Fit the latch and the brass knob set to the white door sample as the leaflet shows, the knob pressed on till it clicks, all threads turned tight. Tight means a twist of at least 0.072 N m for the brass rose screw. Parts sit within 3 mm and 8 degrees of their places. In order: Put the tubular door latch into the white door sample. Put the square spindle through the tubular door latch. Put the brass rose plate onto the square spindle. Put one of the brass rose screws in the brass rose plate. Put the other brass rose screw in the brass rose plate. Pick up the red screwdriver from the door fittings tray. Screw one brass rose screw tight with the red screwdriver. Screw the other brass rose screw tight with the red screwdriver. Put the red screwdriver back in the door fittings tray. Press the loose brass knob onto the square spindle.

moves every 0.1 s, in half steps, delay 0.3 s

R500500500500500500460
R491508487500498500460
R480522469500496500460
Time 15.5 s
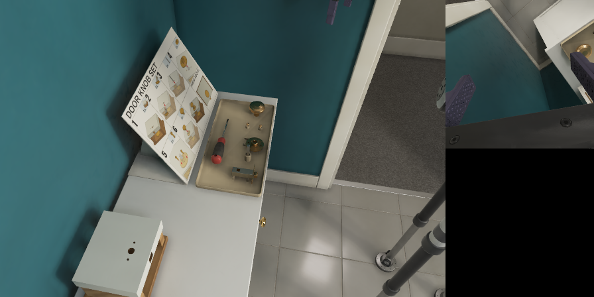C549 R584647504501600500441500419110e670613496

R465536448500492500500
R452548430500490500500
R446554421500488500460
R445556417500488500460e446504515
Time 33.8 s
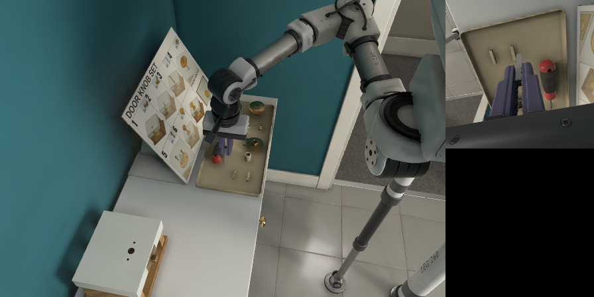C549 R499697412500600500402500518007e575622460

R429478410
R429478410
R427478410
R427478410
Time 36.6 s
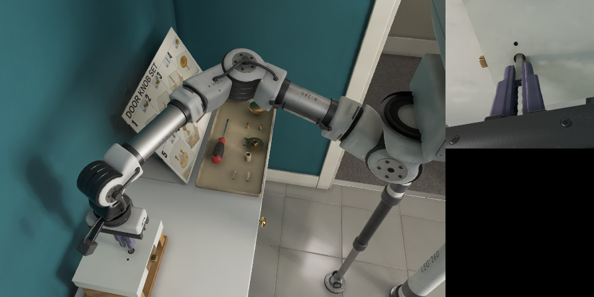C549 R446695346500600500402500519007e509627410

R500502500
R500516500
R500530500
R500532500
R500522500
R500510500
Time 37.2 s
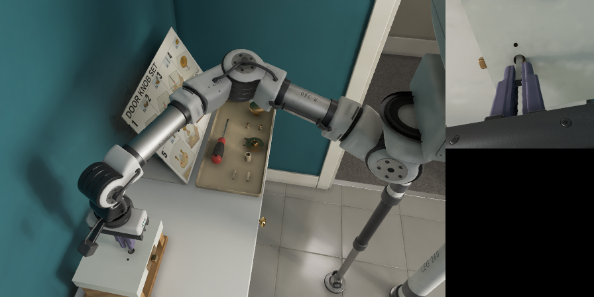C549 R446696346499600500402500519007e509628410

R500506500
hold
R500506500500500498500
hold
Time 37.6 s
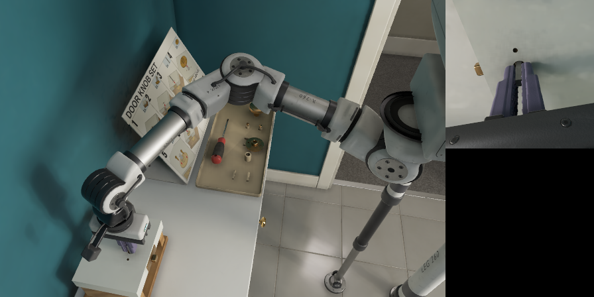C549 R446700346499600500402499519007e508630410

hold
R500506500500500500533
hold
hold
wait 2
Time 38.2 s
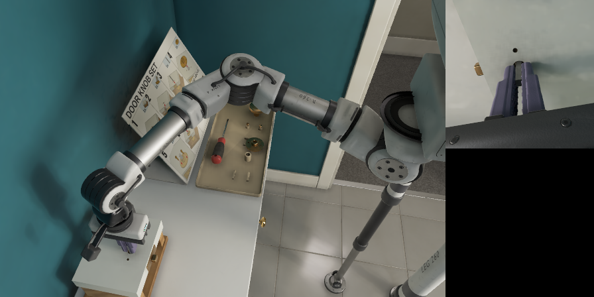C549 R446700346500600500402500519007e508630410

hold
hold
hold
hold
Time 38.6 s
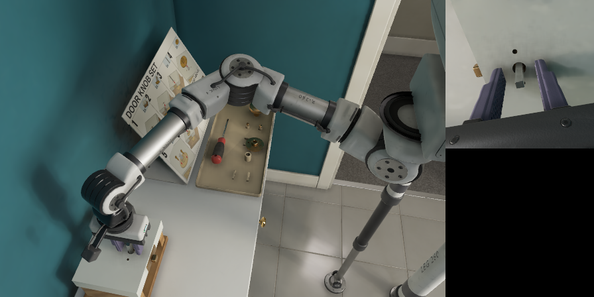C549 R446701346500600500402500519040e508630410

hold
R500474500
R503450504
R519446523
R538464550
R555490573
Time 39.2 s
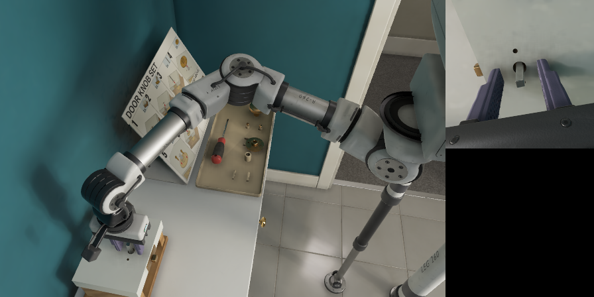C549 R446698346500600500402500519040e509628411

R564508585
R568518589
R569520591
R569520591
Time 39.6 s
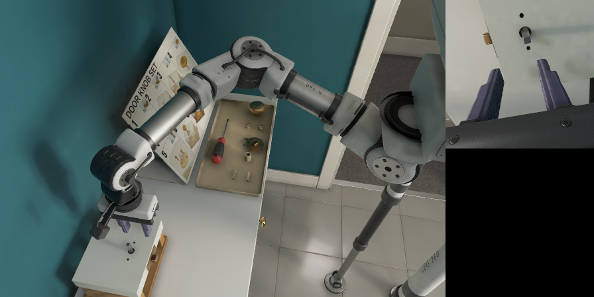C549 R453692354499600500402499519040e515624420

R569520591
R569520591
R571520590
R569520591
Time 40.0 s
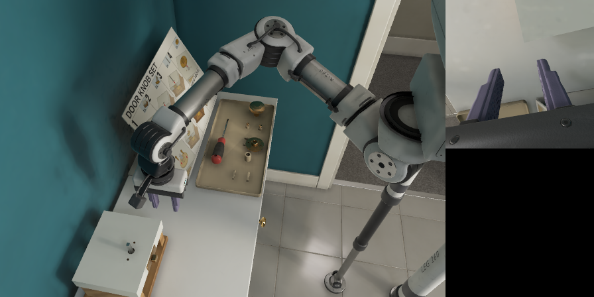C549 R467695373499600500402499519040e529623437

R568520589
R569520591
R569520591
R569520591502500500500
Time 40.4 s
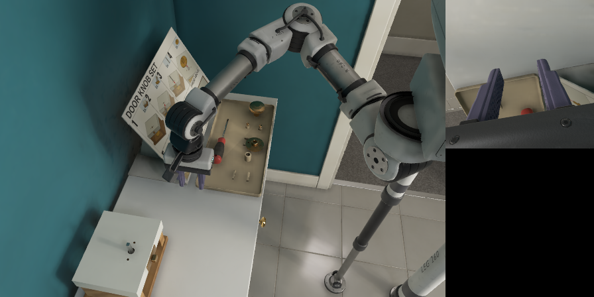C549 R481699391499600499402499519040e547623451

R568520589
R568522589
R569524591
R569526591
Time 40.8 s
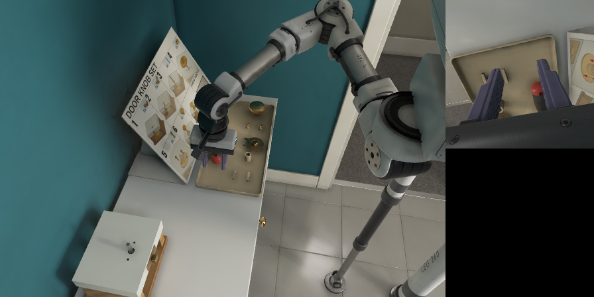C549 R495703409499600500402499519040e568624459

R568528589
R565530585
R563530581
R552526569
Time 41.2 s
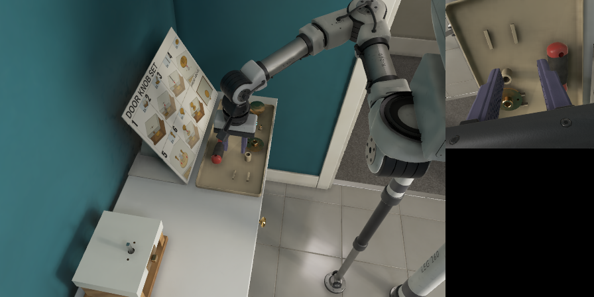C549 R509708428499600500402499519040e590626462

R539520552
R522512528
hold
R500500502
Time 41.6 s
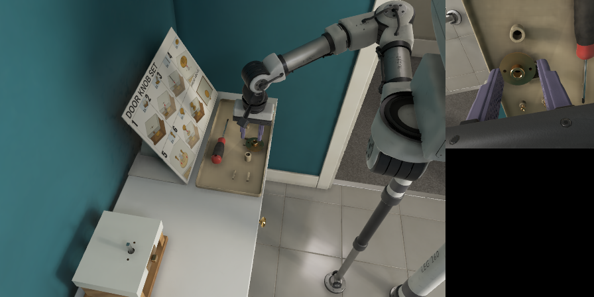C549 R523715445499600499402500519040e609629461

hold
R500502502
R501518504
R500538508
R500548510500500498500
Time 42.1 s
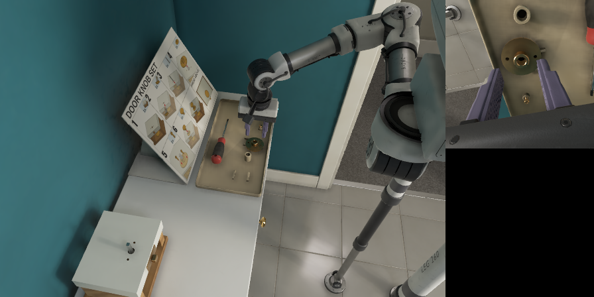C549 R524716448500600500402500519040e610629460

R500548508
R501542504502500500500
R500534502
R500518500
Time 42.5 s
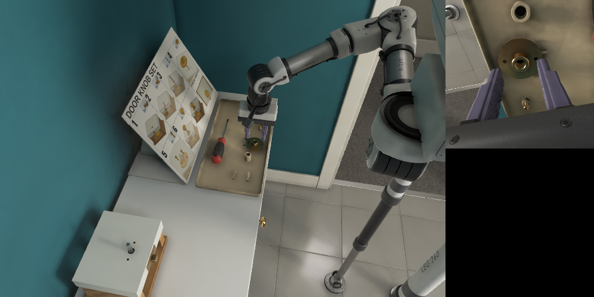C549 R525723449501600499402501519040e608634462

R500506500
R500500500
hold
R500500500500500500460
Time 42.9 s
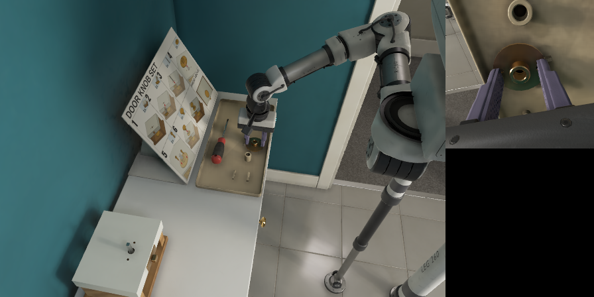C549 R525729450501600500402500519040e607636462

hold
hold
hold
hold
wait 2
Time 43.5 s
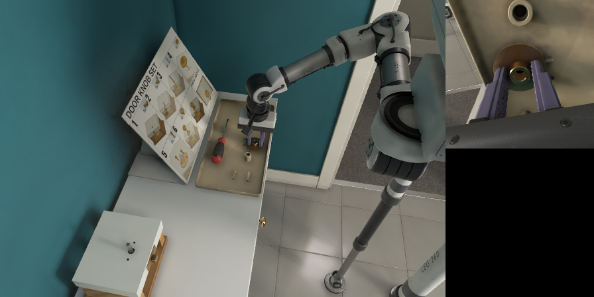C549 R525729450500600500402500519022e607636462

hold
R497474496500502500500
R489448488500504500500
R472436463500516500500
R453440438498526500500
R442444422498532500500
